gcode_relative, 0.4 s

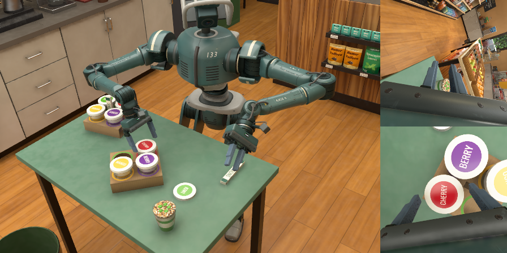R 452 -108 120, 9 33 -94, 97 -26 0, 102. L 588 307 238, 91 -1 -41, 31 -66 69, 24. Base. Camera 1454 598 1048, -73 -36 -58, -40 91 -6

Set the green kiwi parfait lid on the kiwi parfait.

T1 G91 G1 X14.3 Y-14.5 Z26.7 A2.2 B-0.9 C-6.1 S103.5
